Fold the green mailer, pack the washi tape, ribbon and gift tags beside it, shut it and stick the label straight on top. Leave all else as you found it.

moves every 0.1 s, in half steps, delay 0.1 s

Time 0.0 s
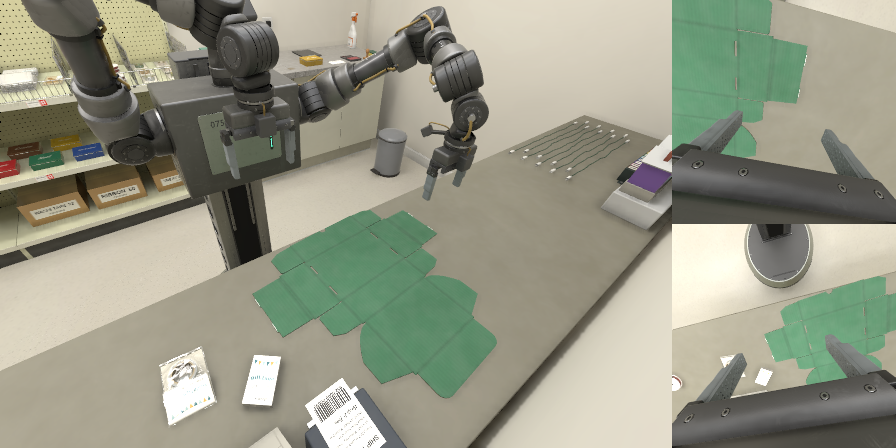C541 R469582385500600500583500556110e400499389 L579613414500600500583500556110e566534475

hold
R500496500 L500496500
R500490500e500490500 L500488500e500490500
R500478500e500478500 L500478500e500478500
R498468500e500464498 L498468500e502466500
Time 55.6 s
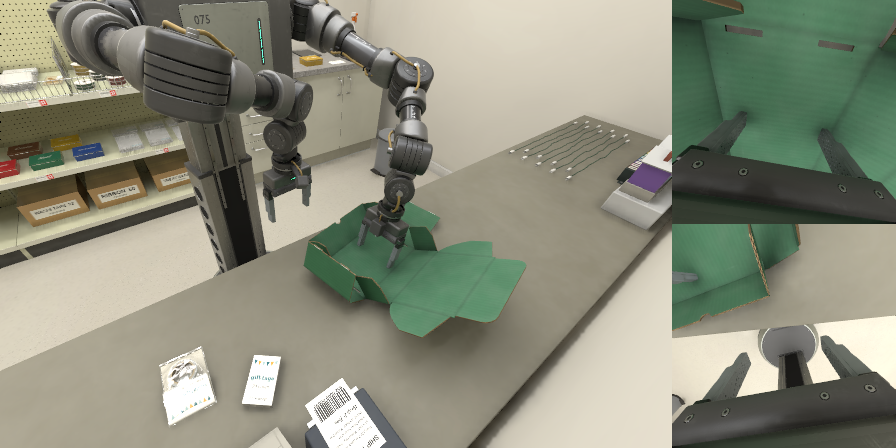C541 R478626403499600499426498433098e456530355 L535654391484598485567500426099e554559456

L450514475e476508474
L462514480498500500500e482504482
L474514486e488510490
R500502498 L484518494
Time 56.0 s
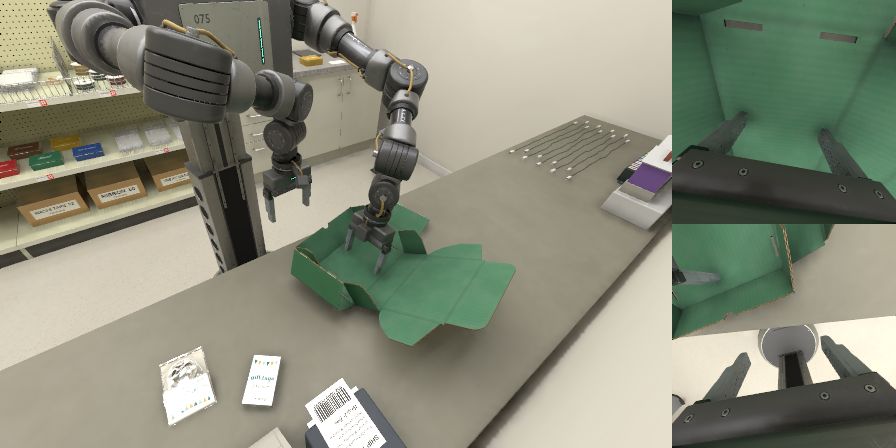C541 R478626403499600499426498433098e456530355 L527654387484598485567500426099e549559450

L490520496
hold
hold
hold
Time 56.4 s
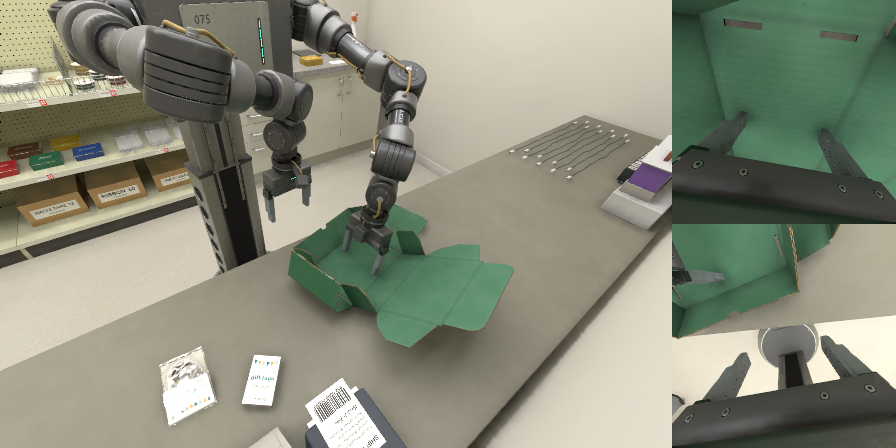C541 R478626403499600499426498433098e456530355 L526654386484598485567500426099e549559450

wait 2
R498498498
R496498498
R496498498
hold
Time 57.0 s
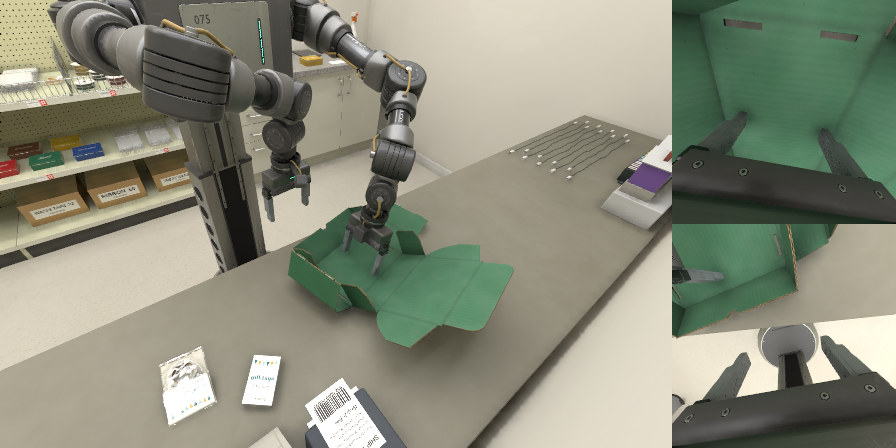C541 R477626403499600499426498433098e455530354 L526654386484598485567500426099e549559450

hold
hold
R508504490500498500500 L496506502498500500500
R518506482500494500500 L500494506498498498500
R534508472500490500500 L520490510498486500500
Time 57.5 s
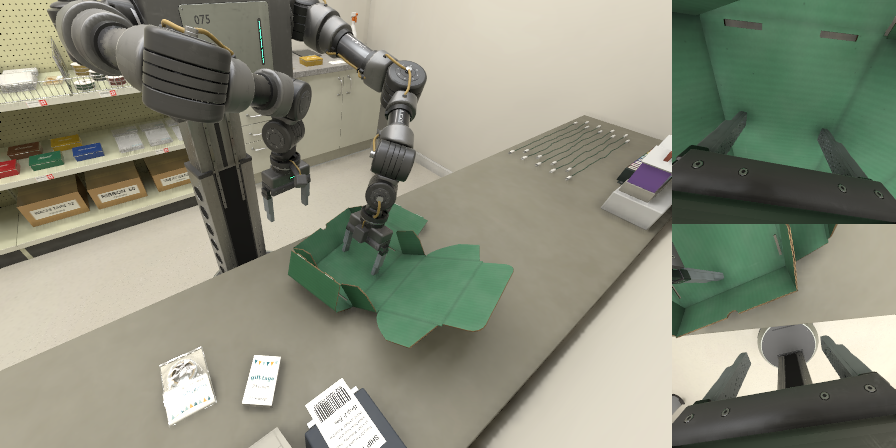C541 R478626403499600499426498432098e455530354 L525654386484598485567500426099e549559450

R546512465500486500500 L536490514498476500500
R550522463500486500500 L528502514498480502500
R546530467500488500500 L512514508
R530530478 L502520502
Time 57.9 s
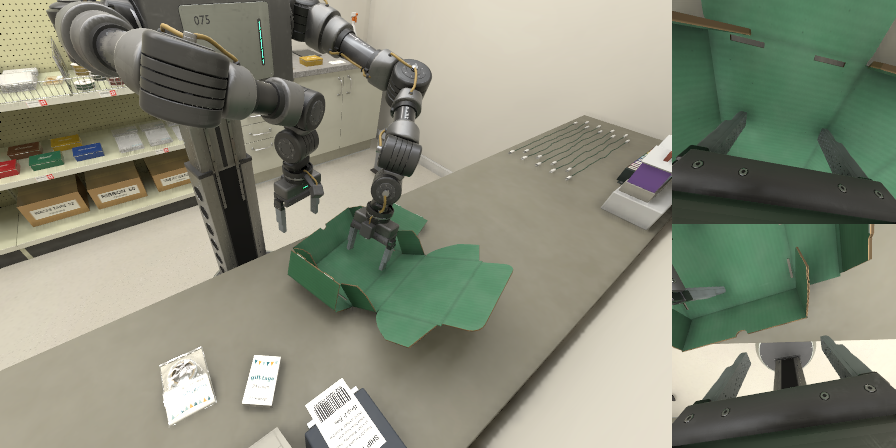C541 R486629396498600499433498426098e455531354 L530653388486597482575499434099e553560455

R518524484 L498520502
R520516480504492496500 L498520504500500498500
R530510474508484492500
R534506468510474490500
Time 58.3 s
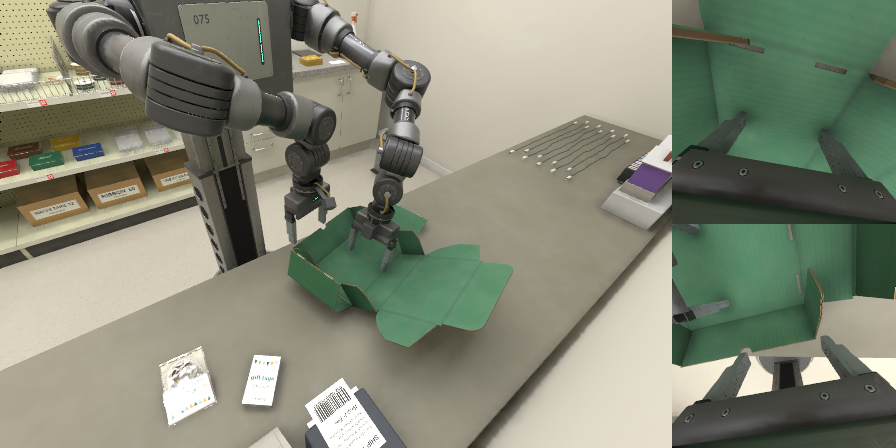C541 R491633392499600500436499423098e455535354 L531654389485597482576500435099e553561455

R530504470508466492500
R522506472506462492500
R518512474504462492500e492496490
R514516476502462494500
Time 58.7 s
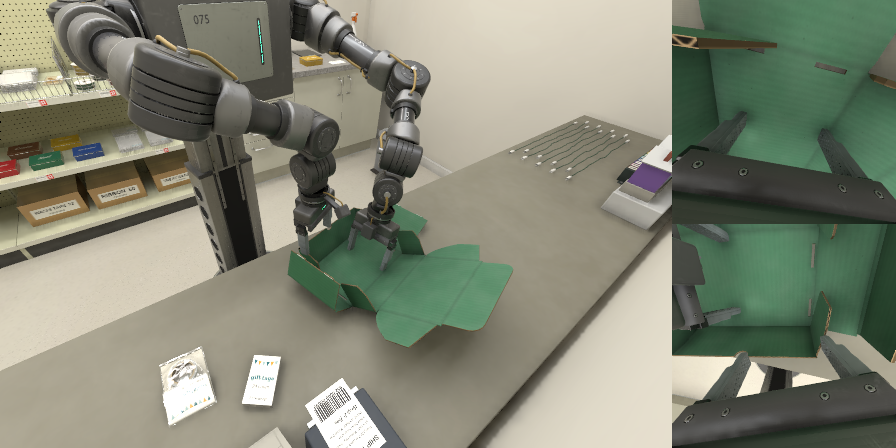C541 R497634386504600505455507411098e452534351 L530654389485597482576500435099e553561455

R506516484500462498500
R496514490498460500500
R490514494496464500500
R494518494492480504500
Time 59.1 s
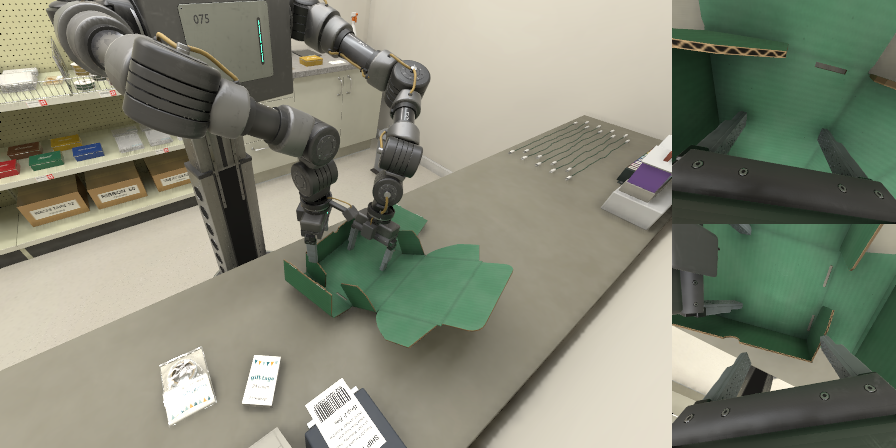C541 R498636383505600506481507402097e452533351 L530654389485597482576500435099e552561455

R500522494490498508500 L498518502
R508520496494516508500 L498506502
R512518496500526504500 L500488500
R510516496504520500500 L500454498
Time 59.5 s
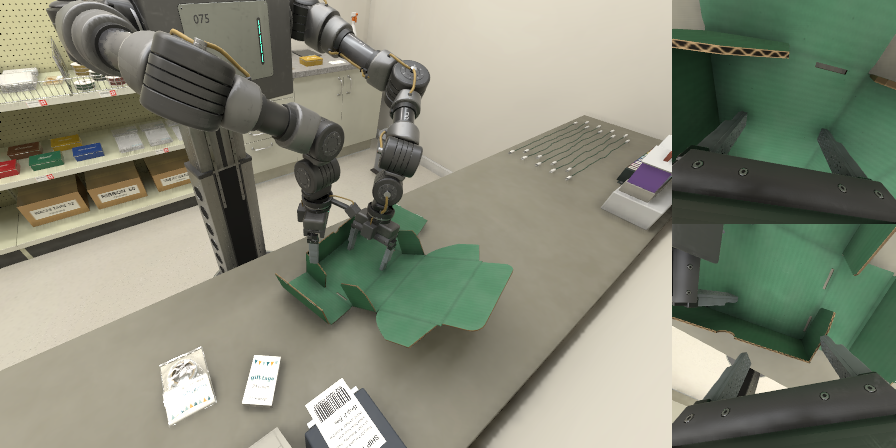C541 R498637383500600499486499401098e456533355 L530654389485597482576500435099e552560455

L508420492500500498500
L534422490506500490500
L566436489512500484497
L588454489516500480500e486440464
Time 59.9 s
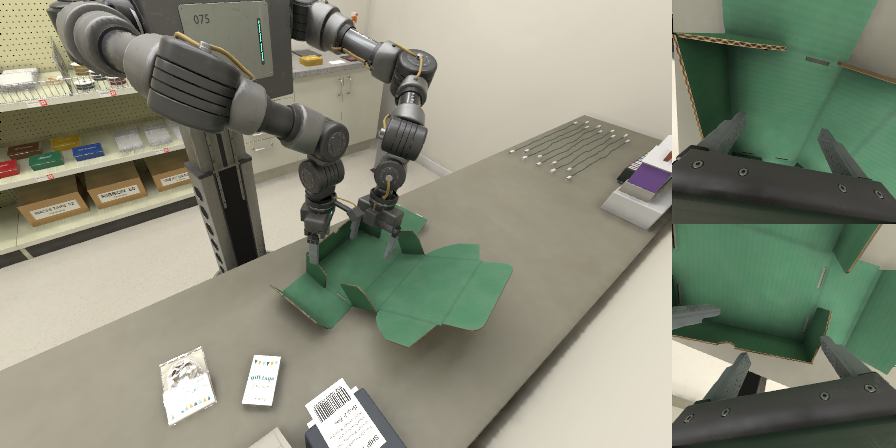C541 R499637382500600498477498403098e457534356 L533641389488598483576498435099e555552455

R500514500 L592464489516498478500e478448458
L574476491512498480500
L548486493508500486500
L524496496
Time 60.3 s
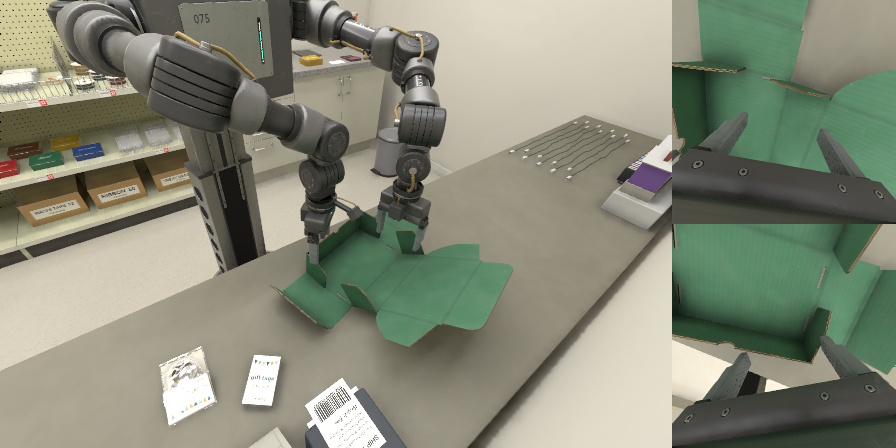C541 R499637382500600499477499403098e457534356 L550633387502600493576494435096e552542448

hold
hold
hold
hold
hold
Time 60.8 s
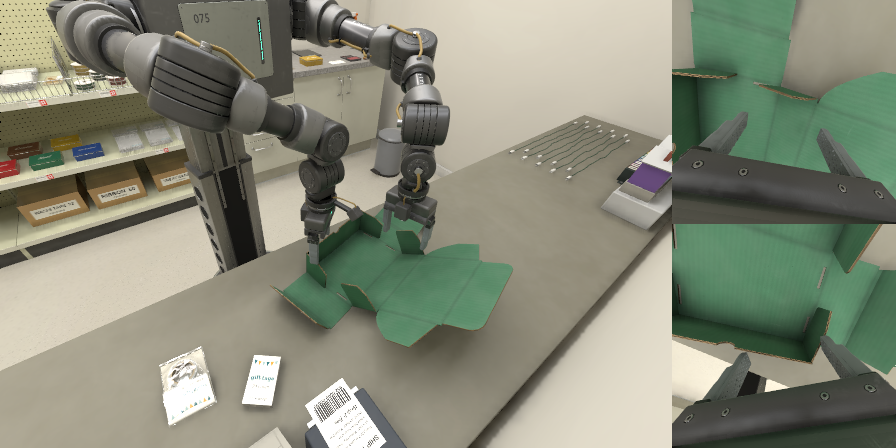C541 R499637382500600498477498403098e457534356 L552632387505600495575492435096e551541447

L500502498
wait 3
R502516500506506498500 L512506514
R504518500504510498500 L524514530
R504520500504508500500 L532524540502500502500
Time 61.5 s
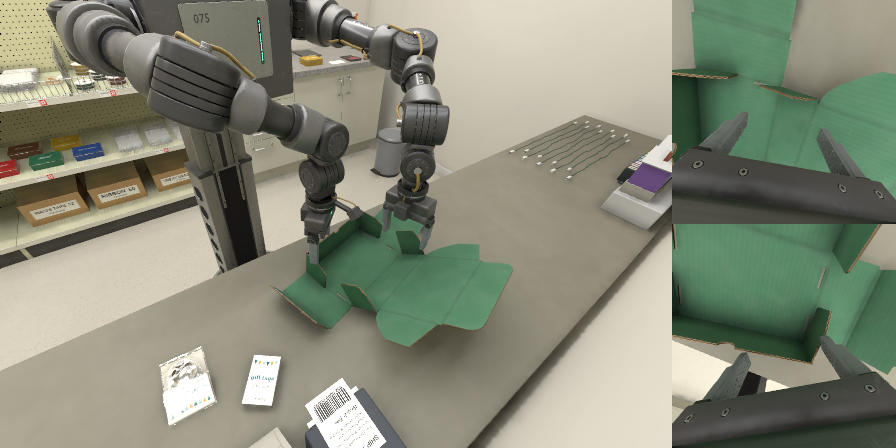C541 R499637382500600498474498403098e457534356 L554632389506600495575492435096e553542450

R502520502506504500500 L532530538
L518530530502500502500
L500526522504500504500
R500518500 L484512516506500506500
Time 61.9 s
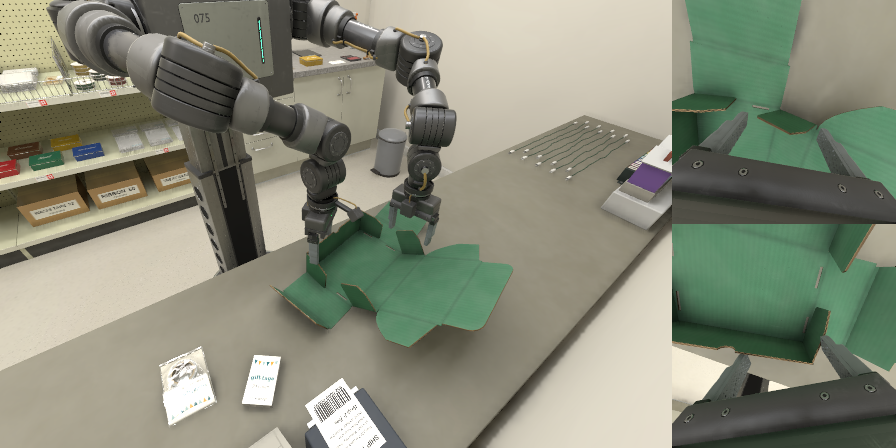C541 R499637382499600497472497404098e457534356 L558637396505600496576494435096e556544454

L478496518506500506500
L476488520
L476490520502500502497
L476494520
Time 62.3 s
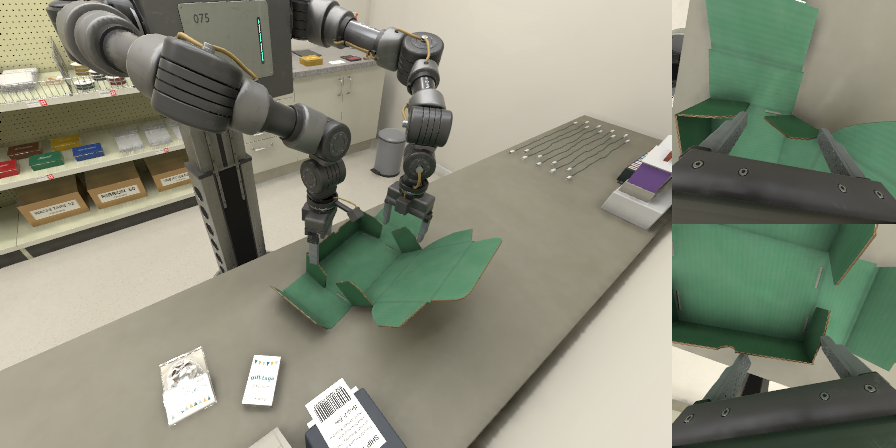C541 R499637382499600497472497404098e457534357 L554637400502600498576498435096e558544457

L474498520502500502491
L470502522500500500500
L468508524498500498490e512502520
L472514522498500496500
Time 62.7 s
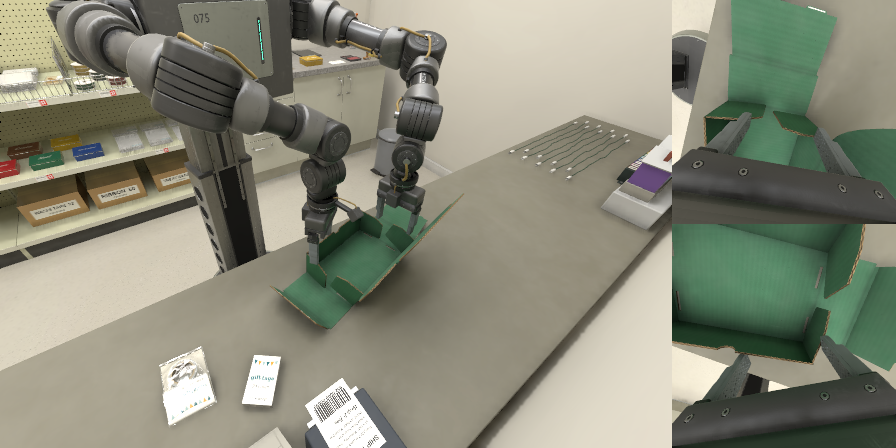C541 R499637382499600497472497404098e457534357 L548636405502600498576498435088e560544460

R500516500 L476516516498500496490
R502502500 L480520510
R502482498508502498489 L486526504502500502495
R504448478504508492500 L490528502502500504500
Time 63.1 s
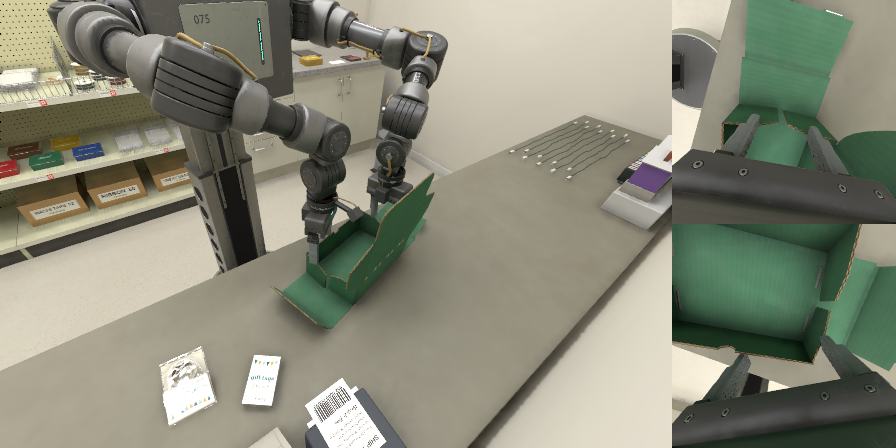C541 R499637382499600498473498404098e457534356 L544637409505600496576493435067e562545463

R503418454500514486468
R497414428498522482500e435432445 L498526502
R491426406498526478482
R475450396506526472500
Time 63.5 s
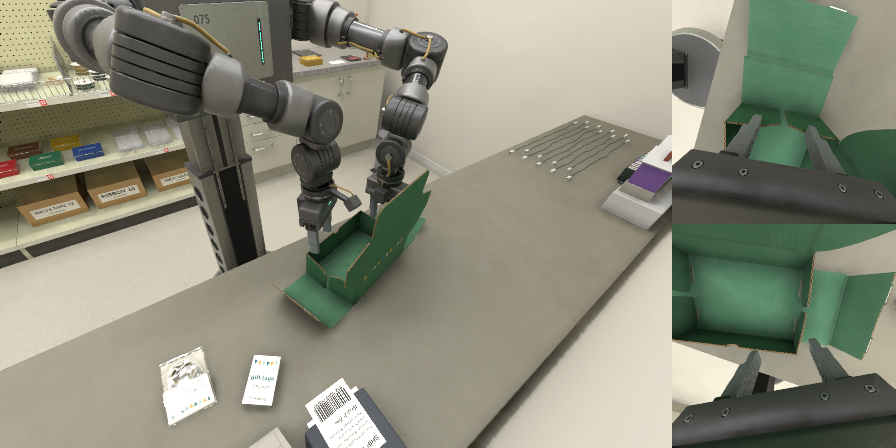C541 R499623374508600497464500407066e449524348 L543637409503600496576495435061e562545463

R457474393516526466486
R443502395524522466500
R439524401528516470484
R443542413532510472500e347560458
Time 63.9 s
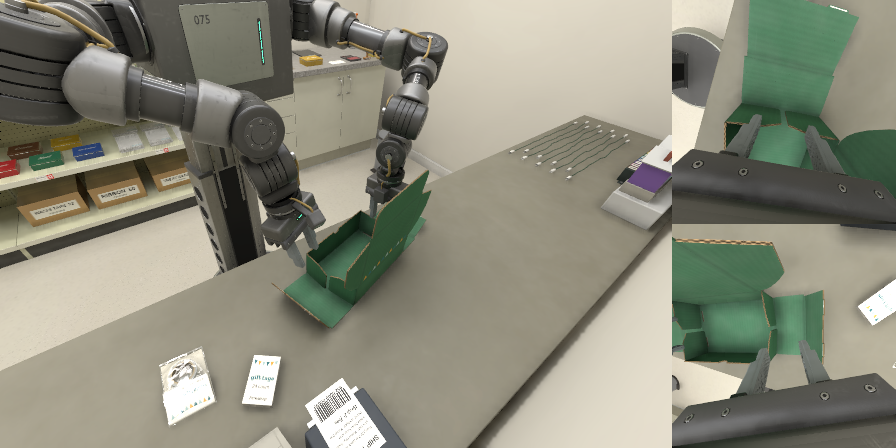C541 R491617353529596503450518415041e419524331 L543637409503600496576495435061e562545463

R449550427532504476493
R461544444524502484500
R478530466514502490500
R492516484508500494500
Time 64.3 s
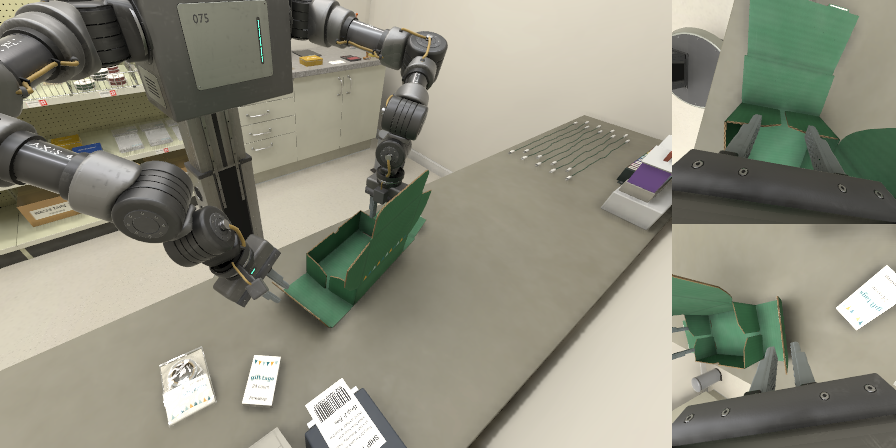C541 R480625337545587520451543424020e394535325 L542637409503600496576495435061e562545463

hold
R504502498500500500500
hold
hold
